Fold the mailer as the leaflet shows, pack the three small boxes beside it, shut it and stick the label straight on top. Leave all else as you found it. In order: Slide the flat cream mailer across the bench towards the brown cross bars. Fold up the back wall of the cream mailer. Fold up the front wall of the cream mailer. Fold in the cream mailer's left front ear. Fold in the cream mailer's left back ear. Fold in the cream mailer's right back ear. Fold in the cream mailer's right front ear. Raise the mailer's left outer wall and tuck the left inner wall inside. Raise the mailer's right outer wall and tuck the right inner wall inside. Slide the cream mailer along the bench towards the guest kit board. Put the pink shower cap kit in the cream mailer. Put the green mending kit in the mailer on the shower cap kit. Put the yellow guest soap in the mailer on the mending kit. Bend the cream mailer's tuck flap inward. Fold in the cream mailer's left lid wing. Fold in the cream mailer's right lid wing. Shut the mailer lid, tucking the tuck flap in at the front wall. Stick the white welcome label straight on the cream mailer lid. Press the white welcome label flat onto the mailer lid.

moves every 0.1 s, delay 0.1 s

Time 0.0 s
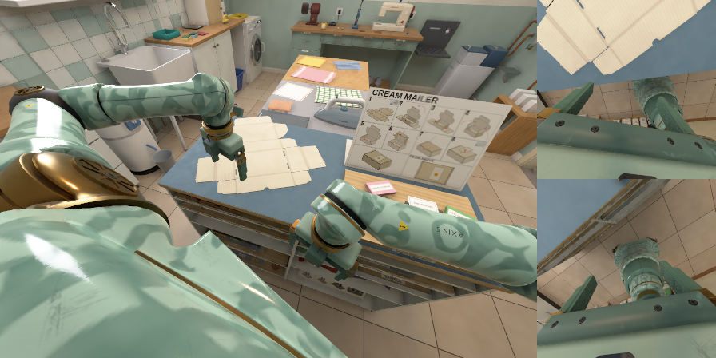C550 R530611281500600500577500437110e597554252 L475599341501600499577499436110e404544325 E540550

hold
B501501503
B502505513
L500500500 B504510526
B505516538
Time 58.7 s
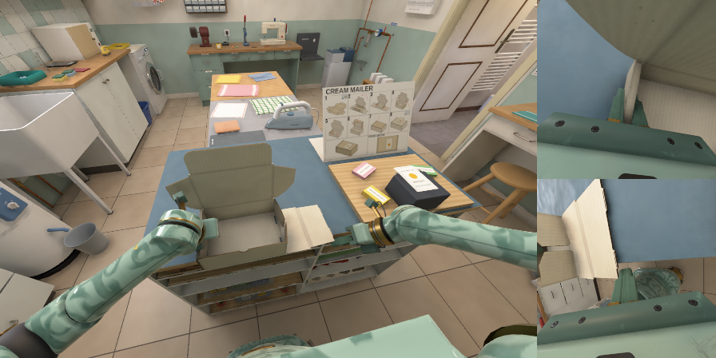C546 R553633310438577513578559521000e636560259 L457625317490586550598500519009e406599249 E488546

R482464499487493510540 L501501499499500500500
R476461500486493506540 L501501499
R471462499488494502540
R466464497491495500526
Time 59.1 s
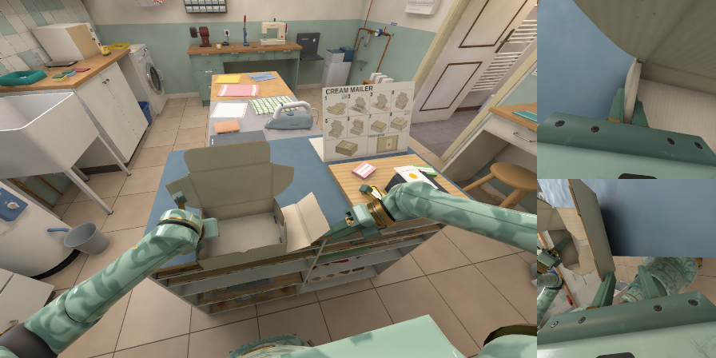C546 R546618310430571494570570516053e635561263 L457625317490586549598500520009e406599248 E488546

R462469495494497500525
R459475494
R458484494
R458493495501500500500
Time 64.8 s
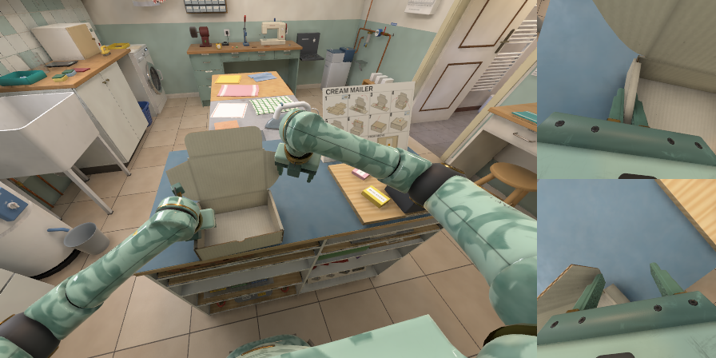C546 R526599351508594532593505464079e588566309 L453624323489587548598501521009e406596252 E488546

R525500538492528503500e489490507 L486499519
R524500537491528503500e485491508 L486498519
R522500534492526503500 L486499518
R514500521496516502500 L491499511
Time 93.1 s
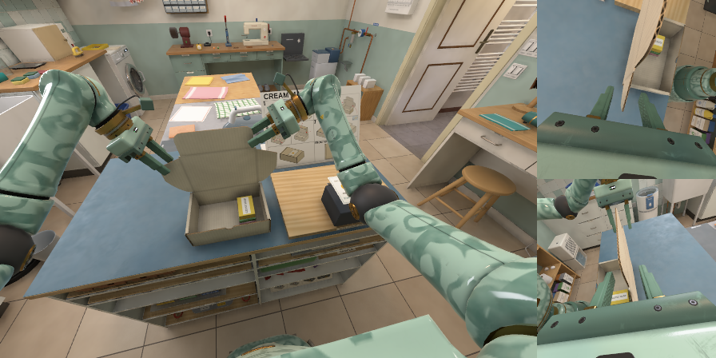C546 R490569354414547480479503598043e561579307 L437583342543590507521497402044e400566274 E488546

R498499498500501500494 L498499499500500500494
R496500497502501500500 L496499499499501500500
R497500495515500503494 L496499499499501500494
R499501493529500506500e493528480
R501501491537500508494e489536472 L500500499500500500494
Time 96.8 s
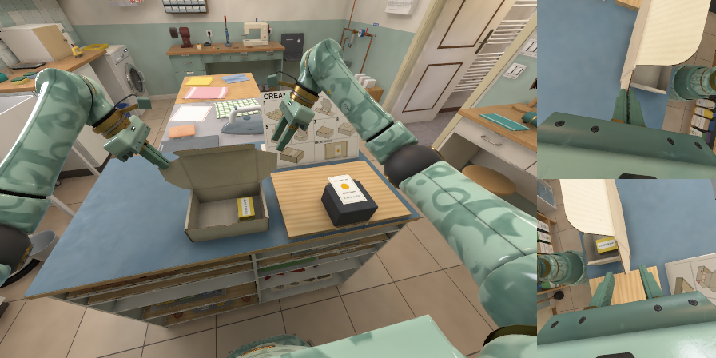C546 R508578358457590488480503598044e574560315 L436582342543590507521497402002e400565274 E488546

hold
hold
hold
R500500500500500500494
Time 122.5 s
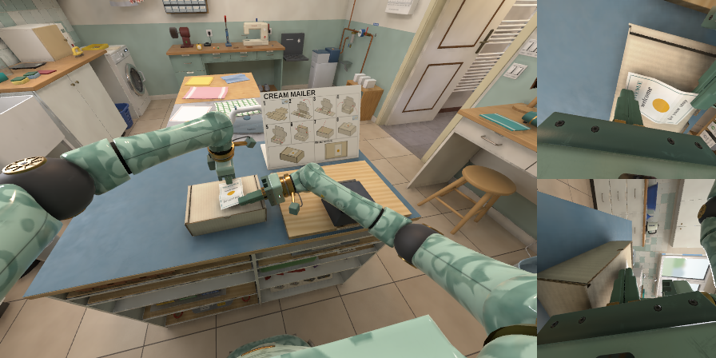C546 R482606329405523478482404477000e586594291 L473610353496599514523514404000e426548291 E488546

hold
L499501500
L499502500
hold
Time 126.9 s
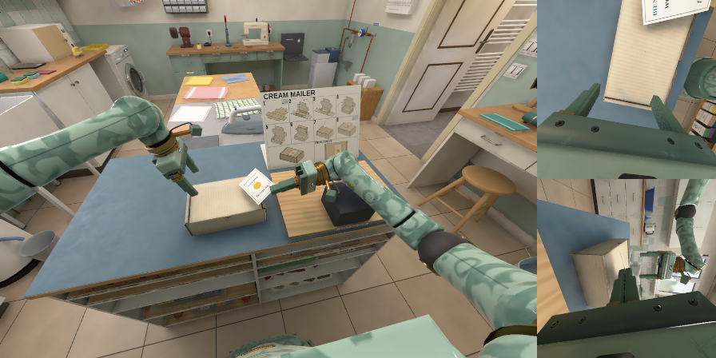C546 R505599334405522477484404476000e596593286 L450598342523597506523500403088e397547278 E488546

L500500499500500500496
L501499500500500500496
L500499500500500500496
L500500499500500500496
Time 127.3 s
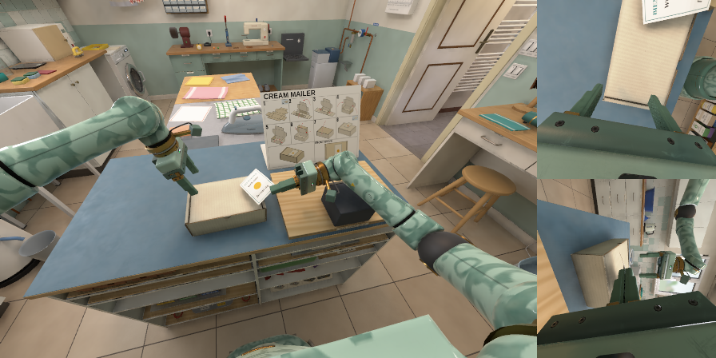C546 R505599334405522477484404476000e596593286 L451598342524597506524500403080e397548278 E488546

L500500499500500500496
L500500499500500500496
L500499500500500500496
L500499500500500500496
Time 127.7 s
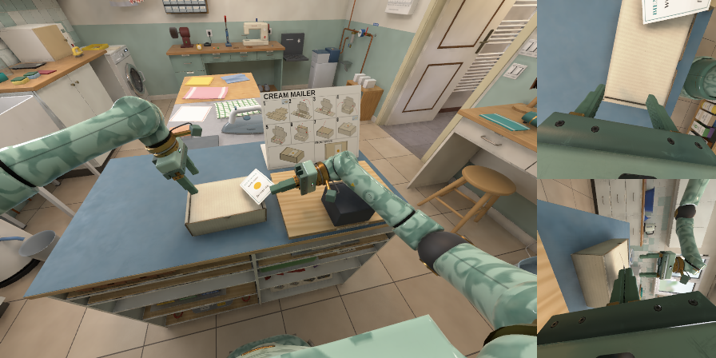C546 R505599334405522477484404476000e596593286 L451599342524597506524500403072e397548278 E488546

L500499500500500500496
L500499499500500500496
L501500499500500500496
L500500499500500500496
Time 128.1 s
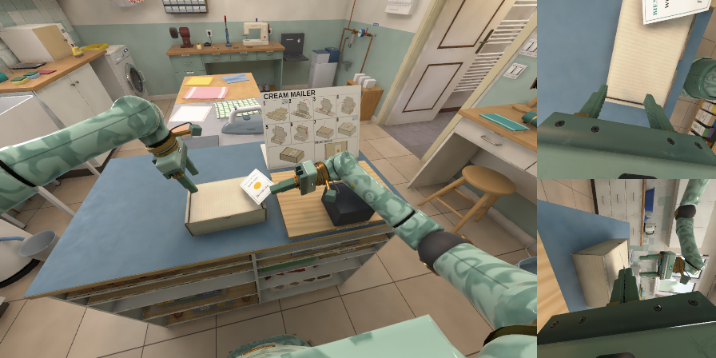C546 R505599334405522477484404476000e596593286 L450598342524597506524500403064e397548278 E488546

L500500499500500500496
L500499500500500500496
L500499500500500500496
L500499500500500500496
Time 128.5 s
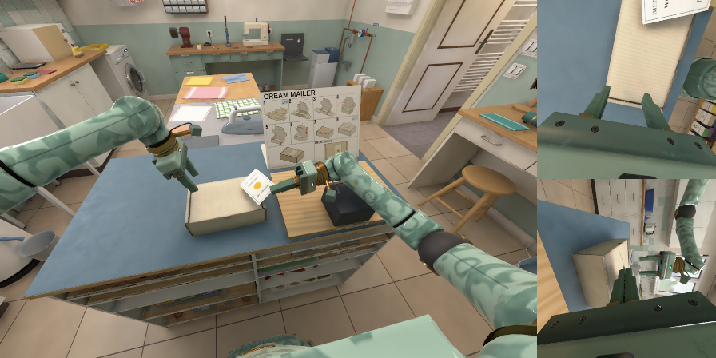C546 R505599334405522477484404476000e596593286 L451599342524597506524500403056e398548278 E488546

L500500499500500500496
L500500499501500500496
L500500499501500500496
L500499500500500500496
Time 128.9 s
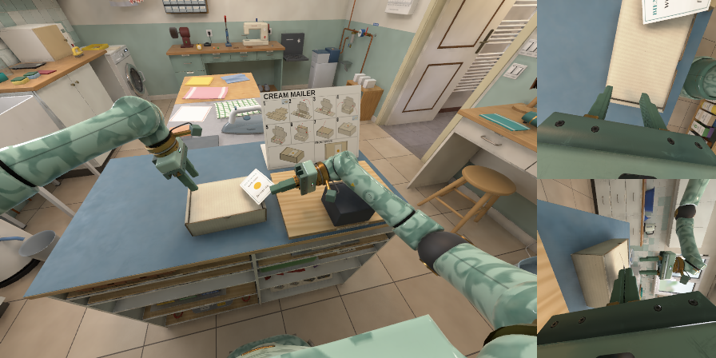C546 R505599334405522477484404476000e596593286 L451599342524597506524500403048e397548277 E488546

L500499500500500500496
L500499500500500500496
L500500499500500500496
L500500499500500500496
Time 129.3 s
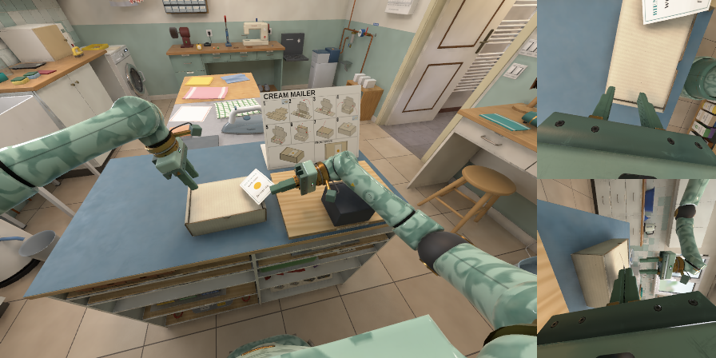C546 R505599334405522477484404476000e596593286 L451598342524597506524500403040e397548277 E488546

L500500499500500500496
L500499499500500500496
L500499499500500500496
L500499500500500500496
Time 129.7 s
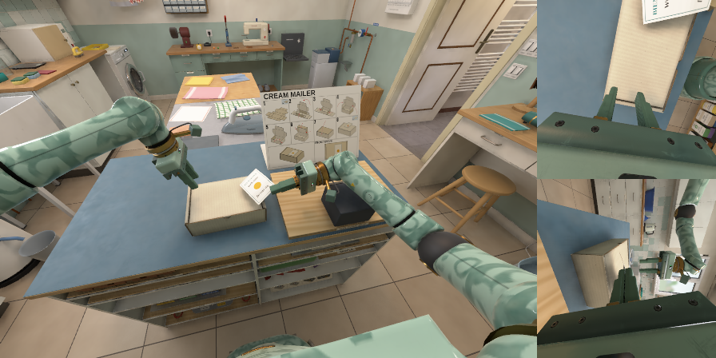C546 R505599334405522477484404476000e596593286 L451599342524597506523500403032e397548277 E488546

L500499500500500500496
L501499500500500500496
L501500499500500500496
L500500499500500500496
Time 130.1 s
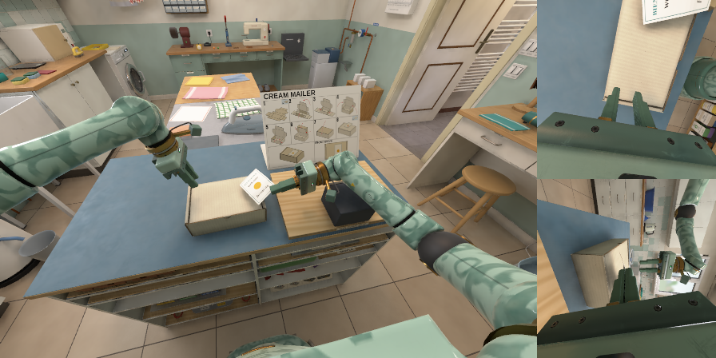C546 R505599334405522477484404476000e596593286 L451598342524597506524500403024e397548278 E488546

L500500499500500500496
L500499500500500500496
L500499500500500500496
L500499500500500500496
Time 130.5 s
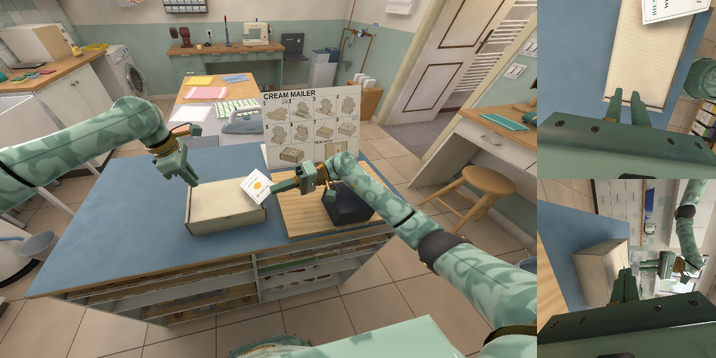C546 R505599334405522477484404476000e596593286 L451598342524597506524500403016e397548278 E488546

L500500499500500500496
L500500499500500500497
L500500499500500500497
hold
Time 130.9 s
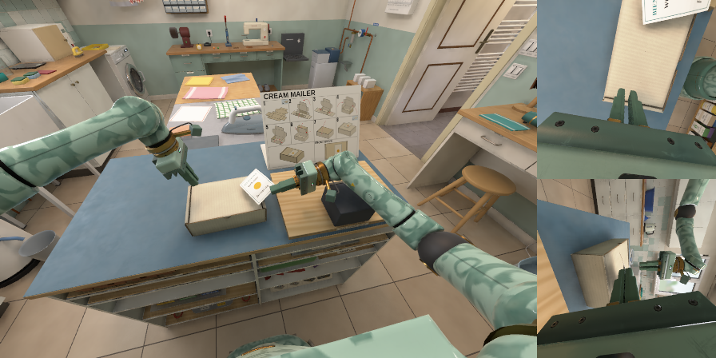C546 R505599334405522477484404476000e596593286 L451599342524597506524500403008e397548278 E488546

L500499500500500501497
R491498498500505500500 L501500502501500502500
R479496495501511500500 L503502505503500503500
R470496493501516501500 L504504506504500504500
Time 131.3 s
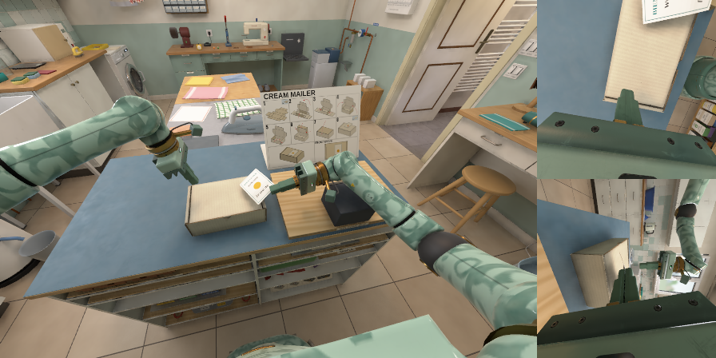C546 R504599334405522479483404477000e596594285 L451599342522597506523501403000e398547278 E488546

R467498492501518502500 L504504506504499505500
R468501493501518502500 L504504507504499505500
R470504493502517502500 L504503507504500505500
R475508494502515501500 L504504507504500504500
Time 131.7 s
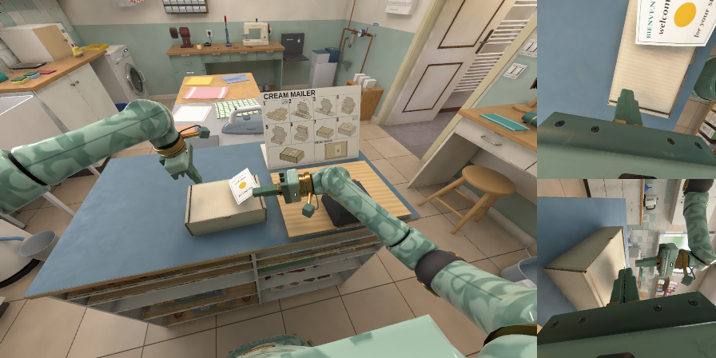C546 R491598331402521502479404480000e594601278 L452600345516598512524508403000e400548280 E488546

R479512494501513501500 L504503507504500504500
R486510496501508501500 L503502505503500503500
hold
R499501499500501500500 L500500500
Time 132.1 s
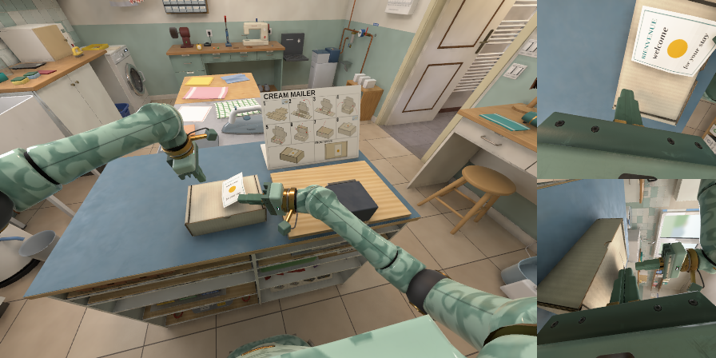C546 R482602329404519520477404482000e588607271 L454602348511598517523514404000e403548281 E488546

hold
hold
R500502500 L514500503499500502500
R501504500501499500500 L529500507499499504500
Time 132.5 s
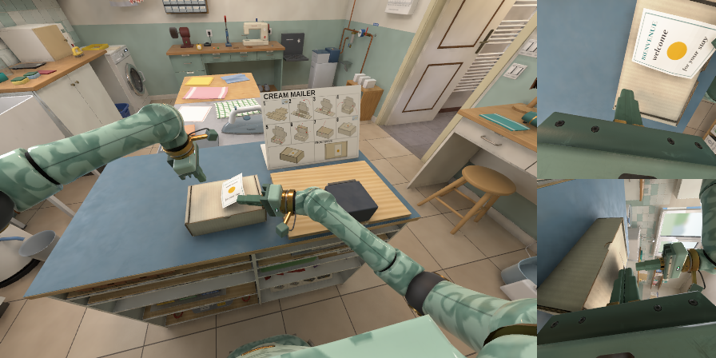C546 R482602329404519521477404482000e588607270 L454602348511598517523514404000e403548281 E488546

R502505499 L537501508499499505500
R502505499 L534502508499500505500
R500505499501500500500 L530506507499500505500
R500505499 L525510505499499505500
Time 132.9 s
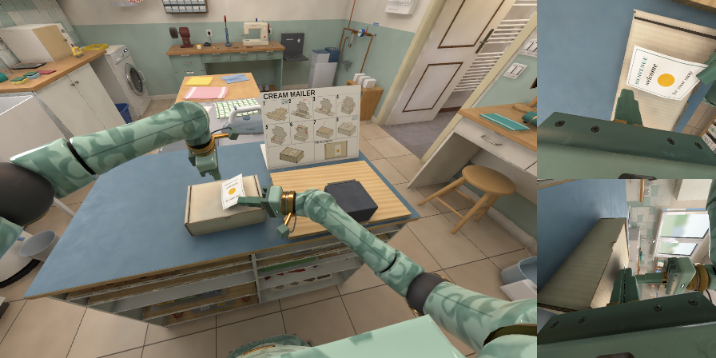C546 R482604329404519520477404481000e588607269 L466603351504599515523514404000e415547288 E488546

L515511503500499504500
R501501499 L505509501500500503500
L500508499500500502500
L500508499
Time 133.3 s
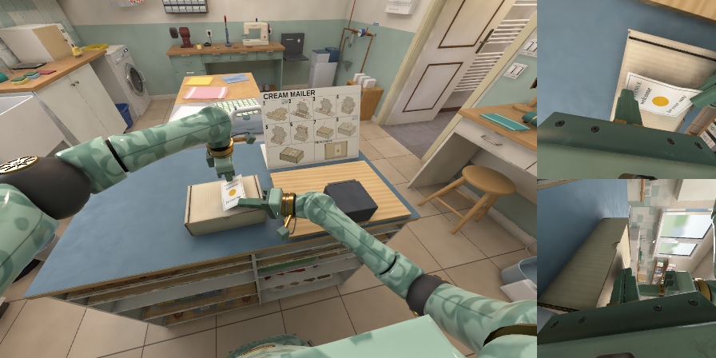C546 R482606329404519521477405480000e588608269 L473607353498599514523514404000e425548291 E488546

L500507500500500501500
L500506500
L500506499
L500506499
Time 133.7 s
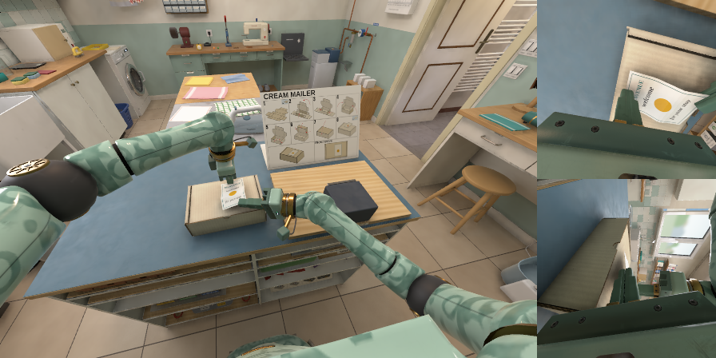C546 R483606329404519521477405481000e588608269 L473610353497599514523514404000e426550291 E488546

L499505499
hold
L499504500
hold
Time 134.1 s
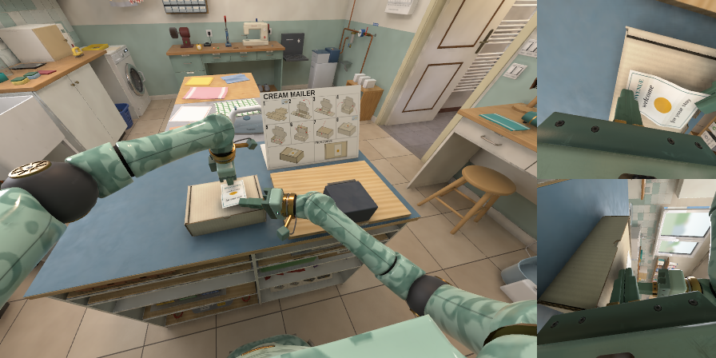C546 R483606329404519522477405481000e588608268 L473611352497599514523514404000e426550291 E488546

hold
R498495498501497501518
R498491497
R500493497
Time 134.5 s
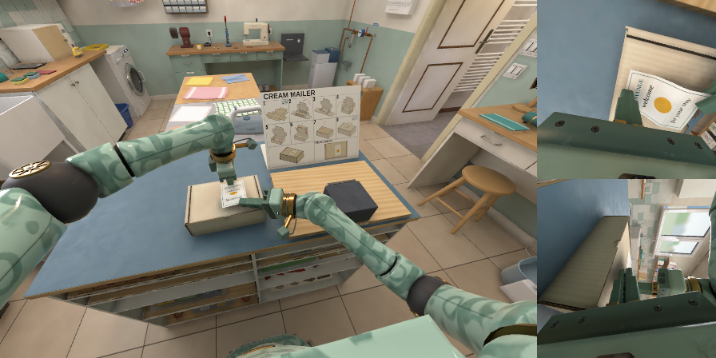C546 R483606329404518522477405481014e588608269 L473611353497599514523514404000e426550291 E488546

R501497495
R504499492
R507499487
R508499484 L499502500
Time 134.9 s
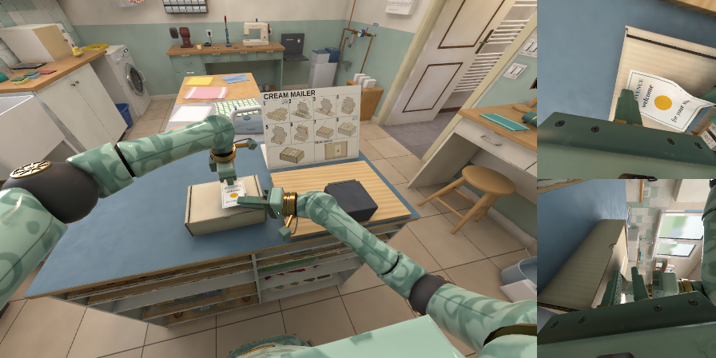C546 R483604327404518520478405480018e589607268 L474611352497599514522514404000e426550291 E488546

R507499486
R504500492
R502500497
hold
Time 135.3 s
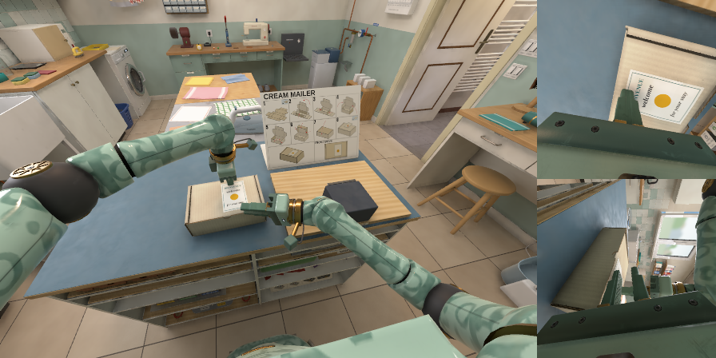C546 R486604322404518520478405480018e593607265 L474611353497599514523514404000e426550291 E488546

hold
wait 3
R499500501
hold
hold
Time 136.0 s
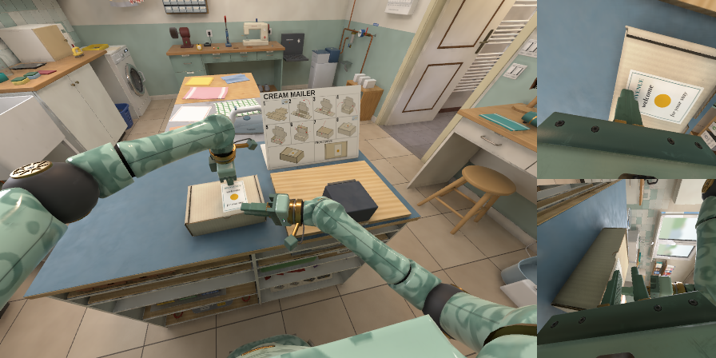C546 R486604322404518520478405480018e593607265 L473611353497599514523514404000e426550291 E488546

hold
R515497497 L500493500
R529493495 L500486498500499500540
R537487499 L504487488498500500540
R536482503 L507495476497500499540e489492498
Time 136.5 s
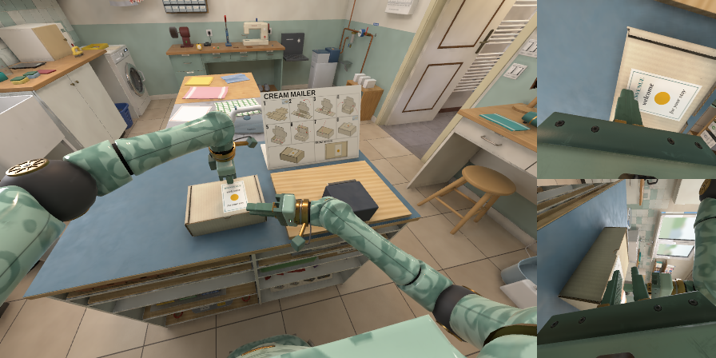C546 R492603321404518520478405480018e599605263 L474609352497599514523514404003e426549291 E488546

R535478507 L508499471496500499540
R532478508 L509500469495500499540
R521486506 L510500469495500499537
R508495502500500500500 L509501471496500499500
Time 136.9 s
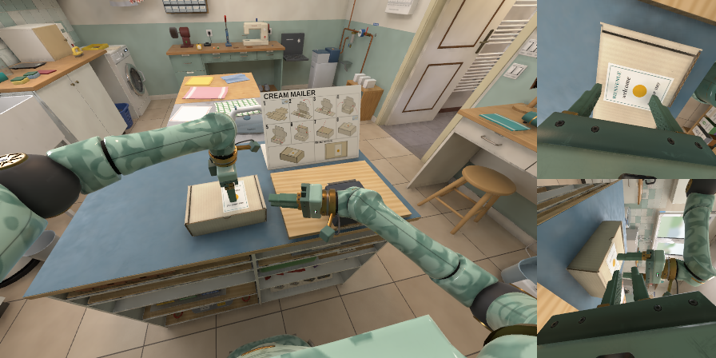C546 R507594323404518520478405480018e611597263 L477607341498600509523509403083e422546290 E488546

R500499500 L505504481497500499500
L501507492
L500509499
L500509500
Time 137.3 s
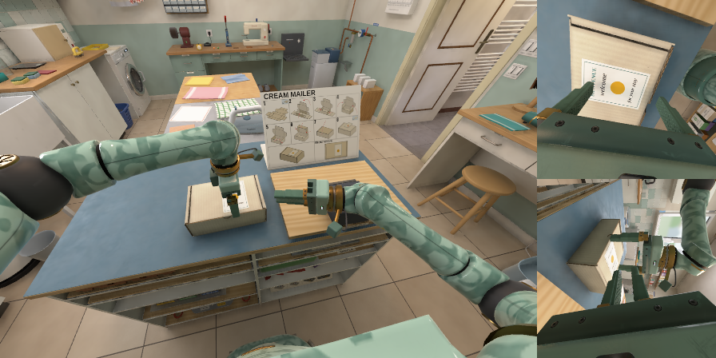C546 R509593324404518520478405480018e613595263 L479609333499600505523505403110e420547290 E488546

L501508499
L500508499
L500505500
hold
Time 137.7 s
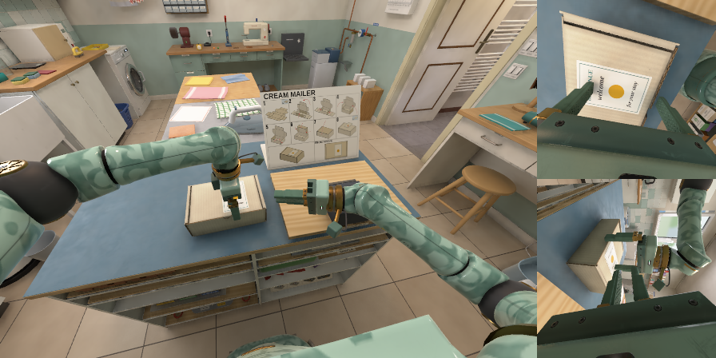C546 R509593324404518520478405480018e613595263 L479612333499600505523505403109e420549290 E488546

hold
hold
hold
R509489502500500500531 L502503495499500500482
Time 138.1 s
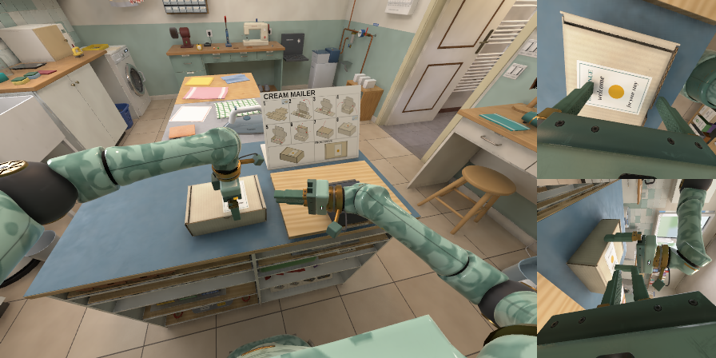C546 R509593324404518520478405480018e612595263 L479612334499600506523506403109e420549290 E488546

R517478504 L503504490500500500465
R521472505 L504504487
R519475505 L503504488500500500478
R511484503 L503504488501500500500
